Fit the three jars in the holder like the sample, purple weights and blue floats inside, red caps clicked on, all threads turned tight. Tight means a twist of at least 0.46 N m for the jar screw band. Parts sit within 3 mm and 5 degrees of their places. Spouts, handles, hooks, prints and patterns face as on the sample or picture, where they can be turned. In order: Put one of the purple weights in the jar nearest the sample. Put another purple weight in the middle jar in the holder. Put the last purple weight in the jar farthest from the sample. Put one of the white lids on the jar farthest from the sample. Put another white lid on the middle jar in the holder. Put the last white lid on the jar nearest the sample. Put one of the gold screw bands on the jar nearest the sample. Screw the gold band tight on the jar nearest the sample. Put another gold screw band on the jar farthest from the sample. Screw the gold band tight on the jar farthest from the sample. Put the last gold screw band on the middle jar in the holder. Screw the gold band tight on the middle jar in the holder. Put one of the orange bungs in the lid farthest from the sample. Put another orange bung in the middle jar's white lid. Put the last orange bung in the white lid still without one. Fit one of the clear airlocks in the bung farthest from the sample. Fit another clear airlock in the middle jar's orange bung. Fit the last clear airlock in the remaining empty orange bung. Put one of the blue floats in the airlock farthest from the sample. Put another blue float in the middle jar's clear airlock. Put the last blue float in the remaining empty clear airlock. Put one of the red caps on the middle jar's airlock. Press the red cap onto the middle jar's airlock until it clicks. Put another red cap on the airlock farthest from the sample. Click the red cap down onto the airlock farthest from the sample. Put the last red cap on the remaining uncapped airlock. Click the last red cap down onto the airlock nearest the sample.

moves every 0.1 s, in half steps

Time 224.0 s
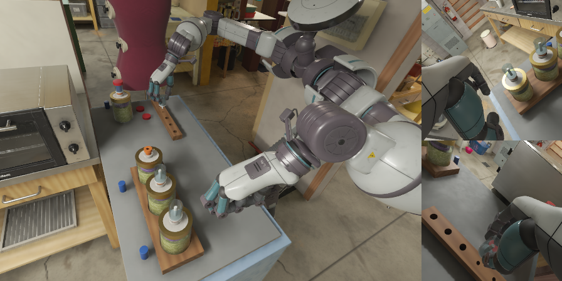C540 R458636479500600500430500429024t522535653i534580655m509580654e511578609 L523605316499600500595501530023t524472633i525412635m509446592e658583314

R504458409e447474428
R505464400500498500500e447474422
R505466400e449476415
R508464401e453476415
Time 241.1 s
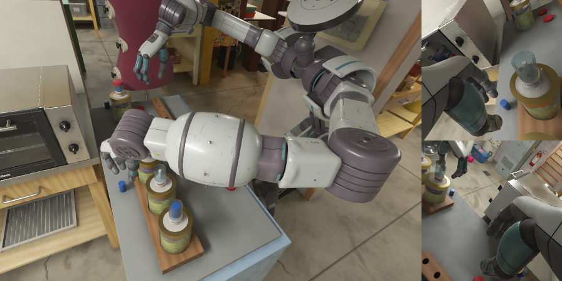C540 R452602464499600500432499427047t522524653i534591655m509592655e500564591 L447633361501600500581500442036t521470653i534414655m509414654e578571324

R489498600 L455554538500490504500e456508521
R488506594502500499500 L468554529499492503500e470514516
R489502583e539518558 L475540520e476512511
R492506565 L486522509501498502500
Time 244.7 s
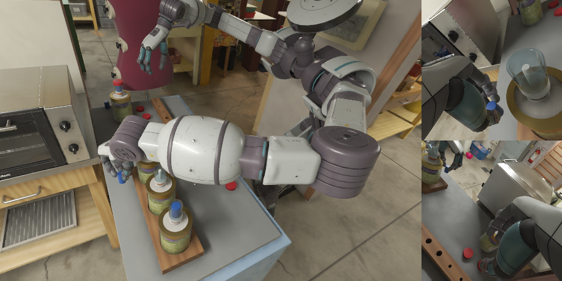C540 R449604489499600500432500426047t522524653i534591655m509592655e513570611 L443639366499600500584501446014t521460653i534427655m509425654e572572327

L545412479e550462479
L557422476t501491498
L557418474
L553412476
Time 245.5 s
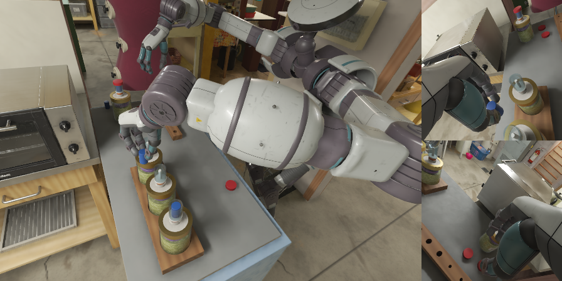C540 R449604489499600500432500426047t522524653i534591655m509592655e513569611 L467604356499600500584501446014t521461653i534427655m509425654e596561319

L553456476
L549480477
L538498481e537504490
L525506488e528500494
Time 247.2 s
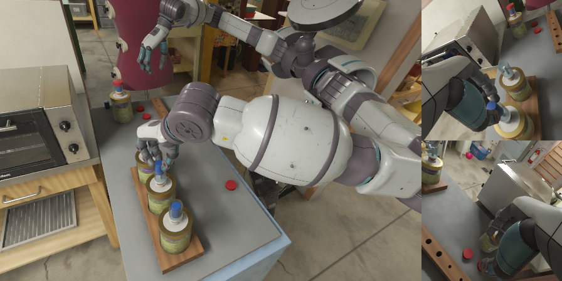C540 R449604488499600500432500426047t522524653i534591655m509592655e513569611 L477610352499600501584501445014t521461653i534427655m509425654e608565315

L500504500t500501500i500499500m500500499
Lm500499500
Li500499500m500499500
Lt500501500i500499500m500498500
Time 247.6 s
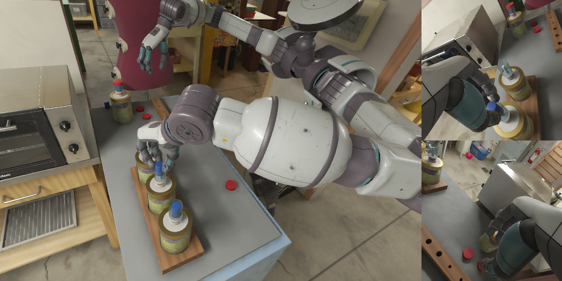C540 R449604488499600500432500426047t522524653i534591655m509592655e513569611 L477611352499600501584501445017t521462653i534426655m509424654e608566315

Lt500503500i500497500m500497500
L500500500t500507500i500490500m500492500
Lt500505500i500491500m500494500
Lt500502500i500495500
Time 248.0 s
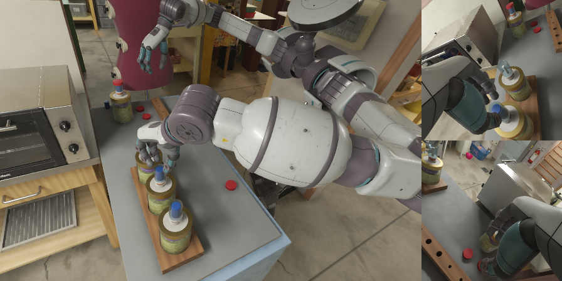C540 R449604488499600500432500426047t522524653i534591655m509592655e513569611 L477611352499600501584501445027t521467653i534419655m509419654e608566315

hold
R501500502
R501500519500504500500 L500498500
R501498538500508500500 L501492502
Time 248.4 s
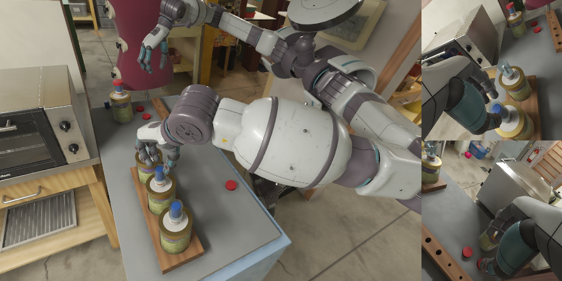C540 R449604490499600501431500427047t522524653i534591655m509592655e514569612 L477611351499600501584501445030t521467653i534417655m509417654e608566315

R503498559500510500500 L498476505
R506498573500512500500 L492462514500498500500e491480505
R507498587500514500500 L477468536500494500500e478472510
R506498596500516500500 L462482559500490500500t500501500i500499500m500499501
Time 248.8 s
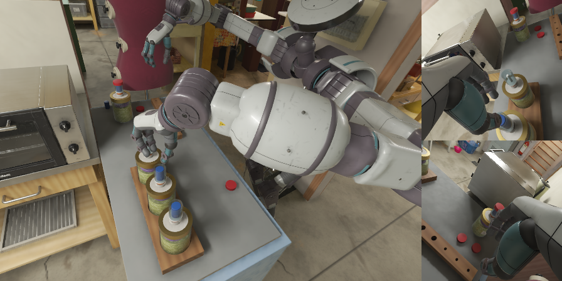C540 R451603507499600500424499435047t522524653i534591655m509592655e523572622 L474604357499600501585502448030t521467653i534417655m509417654e605562316

R503500599501518497500e563508553 L450496577500488500500t500503500i500497500m500497501
R504500597501518497500 L441500586500486500500m500497500
R505498588502516499500 L440502589498486501500
R504500578502514499500 L442504590498486501500e431472532
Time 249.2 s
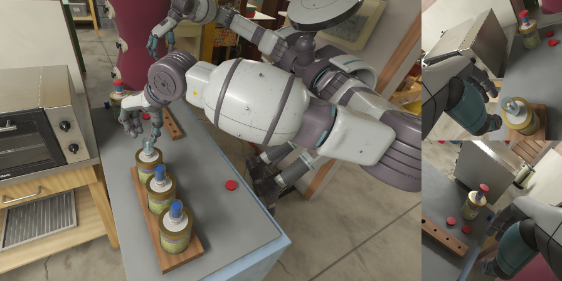C540 R452603525500600501417500444047t522524653i534591655m509592655e536574632 L463604373499600501590501456035t521470653i534414655m509414654e591557321

R504504561500510500500 L442502590501484502500e429464539
R504508545500508500500 L441502588501484502500e427464545
R503508525 L441502588500486500500e428470546
R498502507 L440500589498486501500e425472552
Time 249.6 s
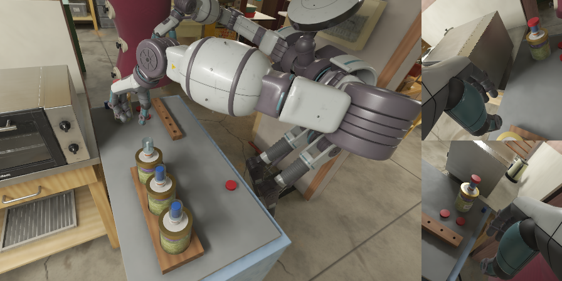C540 R452604536500600500414500449047t522524653i534591655m509592655e543576637 L448604395500600501594500467036t521470653i534414655m509414654e576549330

L439504587499486503500e427474555
L441504586501484502500e429472561
L441500588501484502500e429470567
L442500590499486503500e427476572
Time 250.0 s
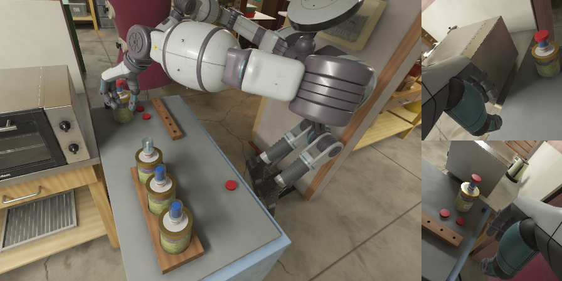C540 R452605535500600501414500449047t522524653i534591655m509592655e543576637 L435605414499600501598501478036t521470653i534414655m509414654e559543344

L442500590499486503500e428480576
L441502588500486500500e432484579
L440502589500486500500e434486585
L440502589499484503500e437490588
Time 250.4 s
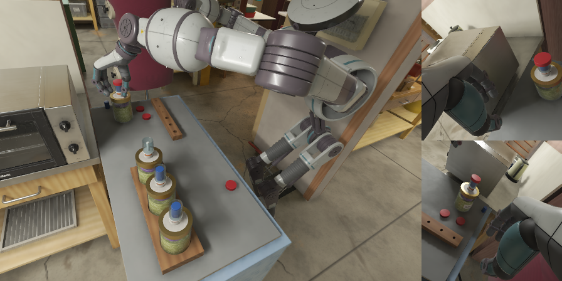C540 R452604535500600501414500449047t522524653i534591655m509592655e543576637 L424605431500600501599500487036t521470653i534414655m509414654e544540361

L441502588499484503500e440494591
L441500588499486503500e442496597
L441502588499486503500e444502600
L441502588501486502500e447508603
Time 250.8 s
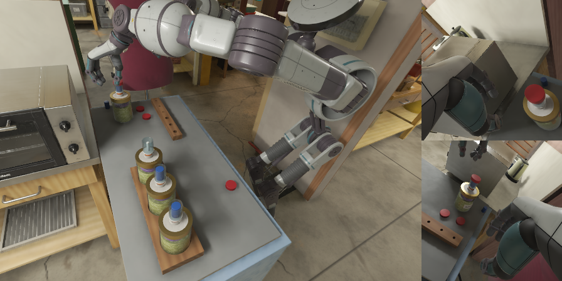C540 R452604535500600501414500449047t522524653i534591655m509592655e543576637 L411605450500600500600500498036t521470653i534414655m509414654e531539382

L440502589501486502500e450512611
L440504589498484501500e456518617
L441512588499486503500
L446530582499488503500e458560604
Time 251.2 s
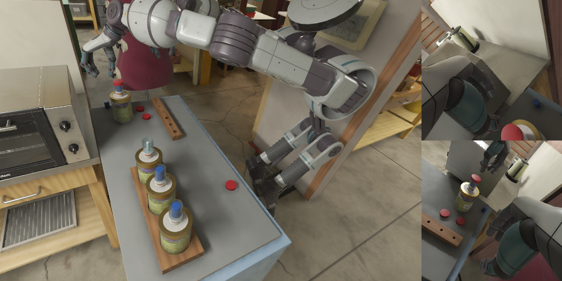C540 R452605536500600501414500449047t522524653i534591655m509592655e543576637 L397607472500600501599500510036t521470653i534414655m509414654e520544407

L454556566499488503500e459590579
L464582552499490503500e463606561
Re501500502 L469594542501492502500e472610551
L471596537501494502500e479610553
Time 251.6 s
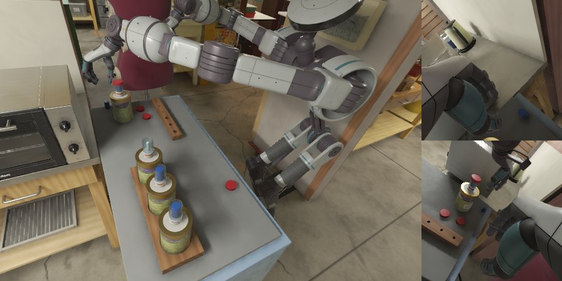C540 R452605535500600501414500449047t522524653i534591655m509592655e543576637 L390622483500600501599500517036t521470653i534414655m509414654e513565423

L476588533499494503500e486598554
L481582529
L484566521499496503500
L490550512
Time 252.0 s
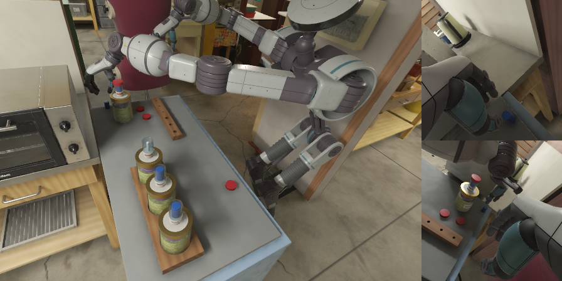C540 R452605536500600501414500449047t522524653i534591655m509592655e543576637 L385639489499600500598501520036t521470653i534414655m509414654e511581434

L496528506
L498510501500500500500
hold
hold
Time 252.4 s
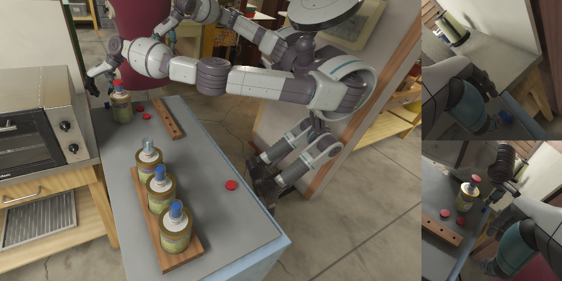C540 R452604535500600501414500449047t522524653i534591655m509592655e543576637 L384642490499600500598501521036t521470653i534414655m509414654e511584437

L503516501
L503532503
L503544503
L503544501t500497500i500503500m500501500
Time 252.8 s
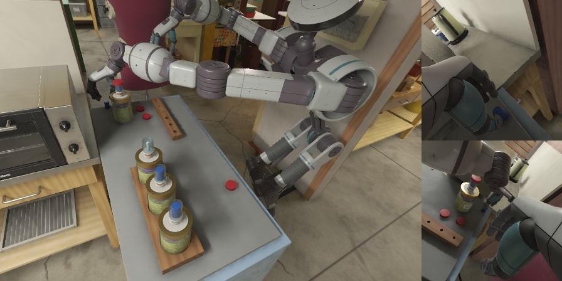C540 R452605535500600501414500449047t522524653i534591655m509592655e543576637 L385649490499600500598501521036t521470653i534414655m509414654e511587437

L503538501t500493500i500506500m500505500
L501526502i500506500
L500512500t500495500i500506500m500505500
Lt500495500i500506500m500505500
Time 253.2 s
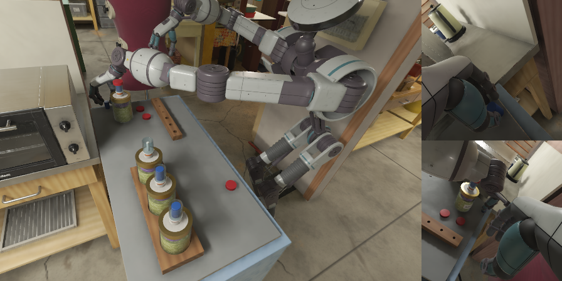C540 R452605536500600501414500449047t522524653i534591655m509592655e543576637 L385654490499600500598501521022t521463653i534421655m509419654e511590437

Lt500495500i500506500m500505500
Lt500495500i500506500m500505500
Lt500499500i500507500m500505500
Lt500497499i499502499m500501499
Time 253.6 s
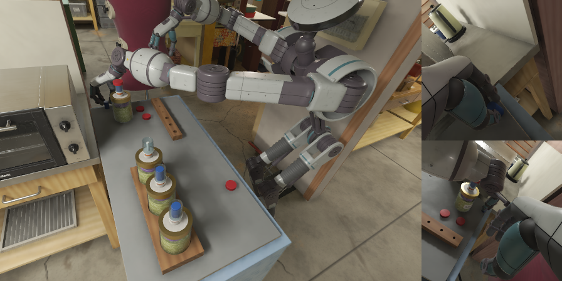C540 R452605535500600501414500449047t522524653i534591655m509592655e543576637 L385654490499600500598501521015t521461654i534427656m509424655e511590437

L501502502t501493498i499502499m500501499
Lt501488496i499502498m500502498
Lt501492498m500502499
hold
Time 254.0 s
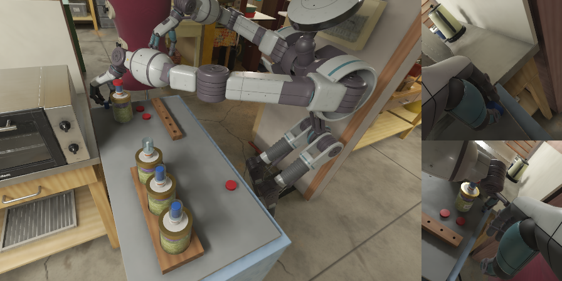C540 R452605535500600501414500449047t522524653i534591655m509592655e543576637 L385654490499600500598501521014t521459653i534426655m509423654e511590437

Lt501495499m500503499
hold
hold
L500486500
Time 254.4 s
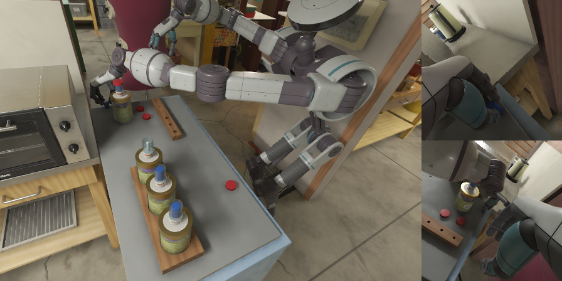C540 R452605535500600501414500449047t522524653i534591655m509592655e543576637 L385654490499600500598501521014t521459653i534426654m509423654e511590437

L500470500
L501450497e496468495
L502436495e498458490
L509418484
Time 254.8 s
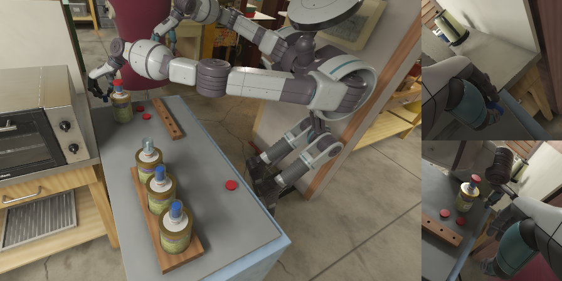C540 R452604536500600501414500449047t522524653i534591655m509592655e543576637 L386643490499600500598501520014t521459653i534426654m509423654e511584435

L519410471
L525404463
L527404458499498498500t501492498m499504499e508442437
L531404456t501491498i499504499e511440438
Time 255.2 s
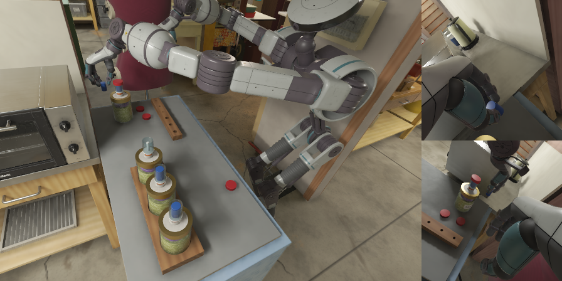C540 R452605535500600501414500449047t522524653i534591655m509592655e543576637 L390625483499600500598501521014t521459653i534426654m509423654e512573422

L531406456e515442439
L532404454m500504498
L536414448501498497500
L544436434
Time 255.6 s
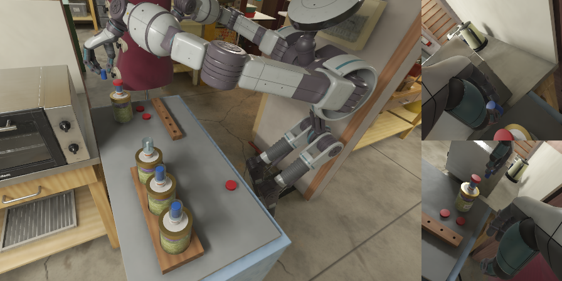C540 R452605536500600501414500449047t522524653i534591655m509592655e543576637 L399603472499600500598501522014t521459653i534426655m509423654e515562408

L552460423e528476404
L557480412499498498500e537482394
L560494409e543490392
L562498408501498497500e546492395
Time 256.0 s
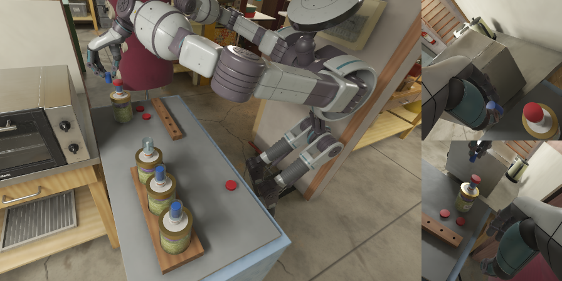C540 R452605535500600501414500449047t522524653i534591655m509592655e543576637 L411599453498600500597502523014t521459653i534426655m509423654e523558386

L564502410501498497500
L562502410501498497500
L562504408e555506409
R500500500 L562502408499498498500e561498413
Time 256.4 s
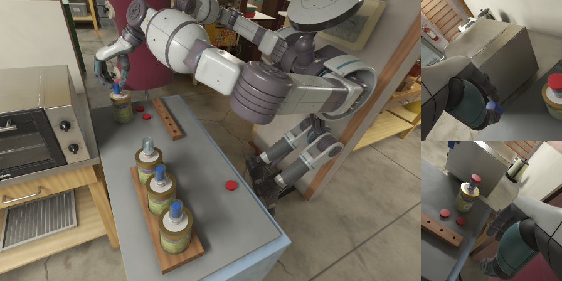C540 R452605535500600501414500449047t522524653i534591655m509592655e543577637 L425599434498600501597501524014t521459653i534426655m509423654e534558364

L562500410499496498500
L562500410
L562502408e566508426
L562502408501498497500e571506428
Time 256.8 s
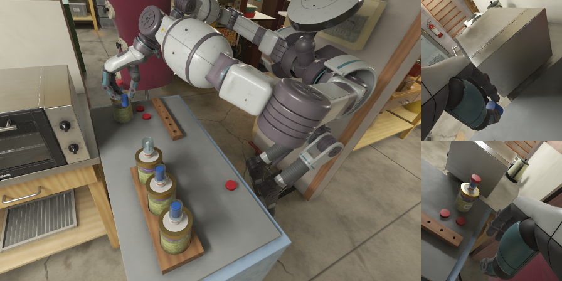C540 R452604535500600501414500449047t522524653i534591655m509592655e543576637 L438599415498600500597501526014t521459653i534426655m509423654e549559347

L562502410e576506431
L562502410499498498500
L562500410499498498500
L559498414
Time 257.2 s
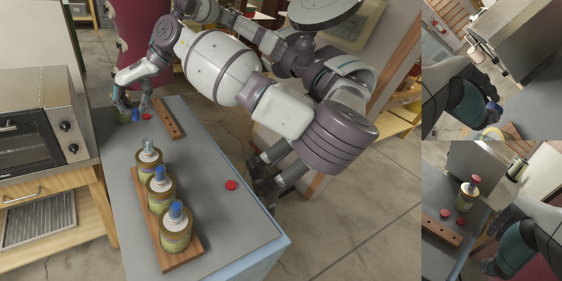C540 R452605536500600501414500449047t522524653i534591655m509592655e543576637 L452599396499600500596501527014t521459653i534426655m509423654e566562333

L555500419499498498500e576508452
L547504431e565506463
L537504445e551508472
L526506462e536506482
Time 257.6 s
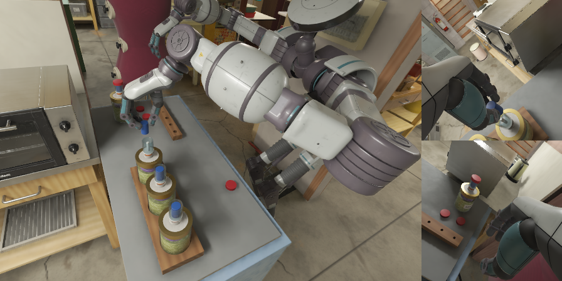C540 R452604535500600501414500449047t522524653i534591655m509592655e543577637 L461600383499600500596501528014t521459653i534426655m509423654e580564324

Re500498500 L516508475
hold
L501502497
L500504500501498497500
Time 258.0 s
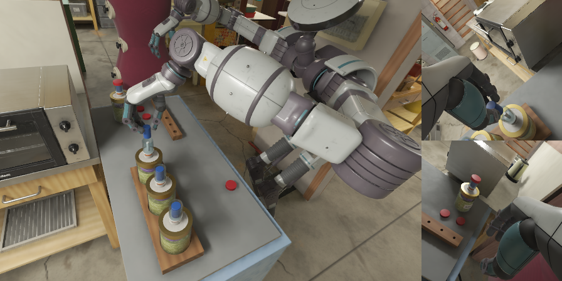C540 R452605535500600501414500449047t522524653i534591655m509592655e543576637 L463601379499600500596501528014t521459653i534426655m509423654e584564322

hold
L498498501500500500500
L500500500
hold
L501506502
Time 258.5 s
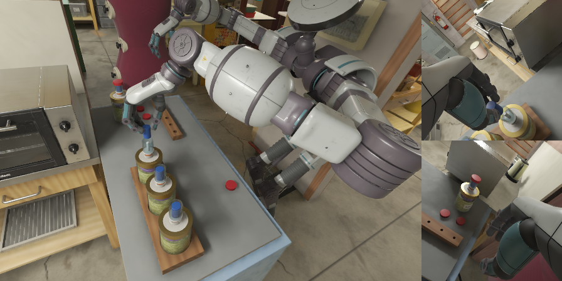C540 R452604535500600501414500449047t522524653i534591655m509592655e543576637 L463601379500600500596500529014t521459653i534426655m509423654e583564322

L498518505498500501500
L497530503t500491498
L498538501
L500538500
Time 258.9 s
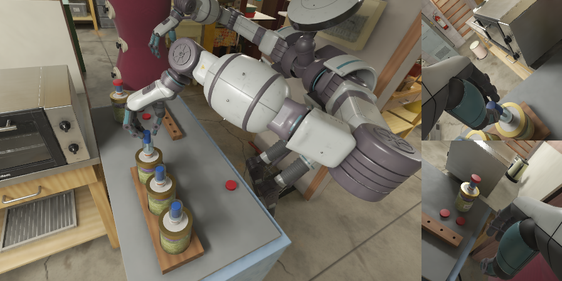C540 R452605536500600501414500449047t522524653i534591655m509592655e543576637 L463607380500600499596501529013t521459653i534426655m509423654e583567322

L500530500
L500518500t500496498i500502499m500502499
Lt501500500i500501500m500501500
L500504500t500501500i500499500m500499500
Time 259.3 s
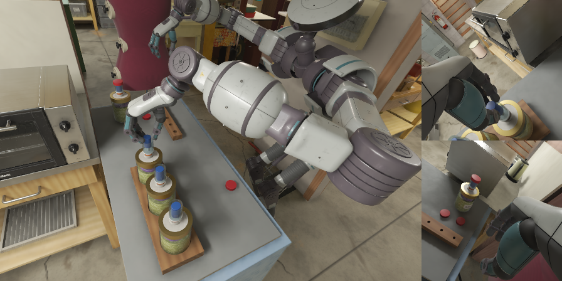C540 R452604535500600501414500449047t522524653i534591655m509592655e543576637 L463611380499600500596501529015t521460653i534426655m509423654e583569322

hold
Lt500501500i500498500m500499500
Lm500498500
Lt500505500i500494500m500494500
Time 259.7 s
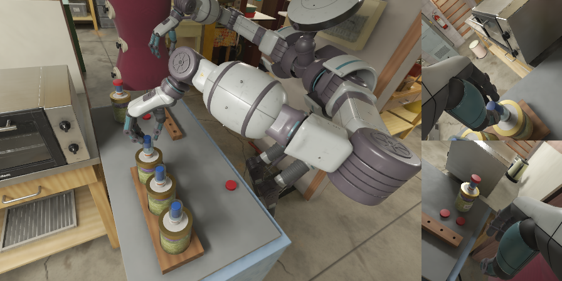C540 R452604535500600501414500449047t522524653i534591655m509592655e543576637 L463611380499600500596501529019t521461654i534424655m509421654e583569322

Lt500507500i500492500m500491500
Lm500494500
Lt501503500m500499500
Lm500502500
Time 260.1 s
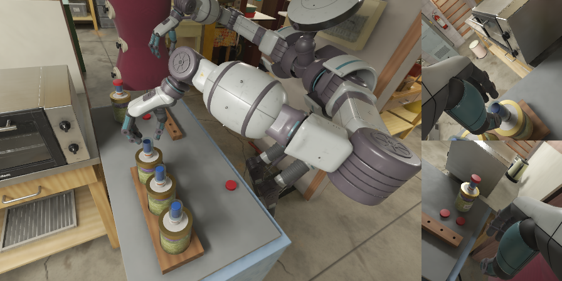C540 R452605535500600501414500449047t522524653i534591655m509592655e543576637 L463611380499600500596501529032t521468654i534416655m509414654e583569322

L500498500m500503500
L500496500
L501490502
L501486502
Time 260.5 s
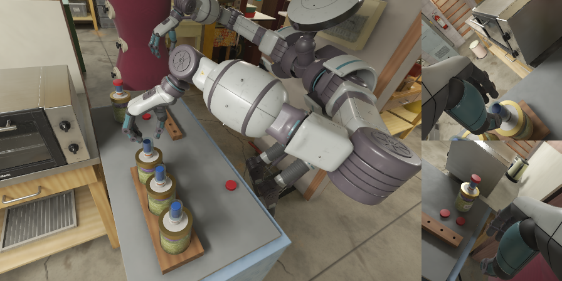C540 R452605535500600501414500449047t522524653i534591655m509592655e543576637 L463610380499600500596501529031t521468654i534416655m509417654e583569322

L500486500
hold
hold
hold
Lt500501500i499498501m500501500
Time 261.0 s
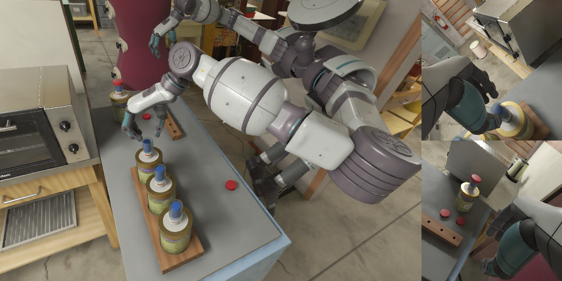C540 R452605535500600501414500449047t522524653i534591655m509592655e543576637 L463608380499600500596501529031t521468654i534416655m509417654e583568322

Lt500511502i498487503m499509495
Lt499527502i496470502m498523474
Lt500536500i493465499m499525455
Lt501535496i490470495m501515452
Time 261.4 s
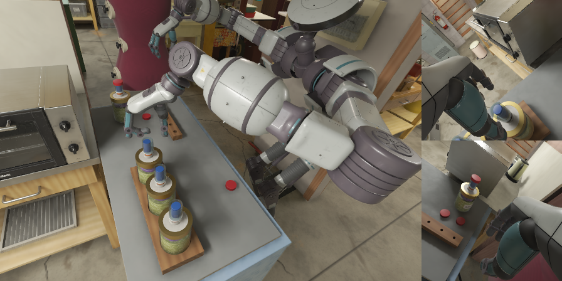C540 R452605535500600501414500449047t522524653i534591655m509592655e543576637 L463608380499600500596501529065t521498655i528383657m508443618e583568322

Lt501522496i493482496m502506466
Li495492497m501501486
Li498497499m500502494
hold
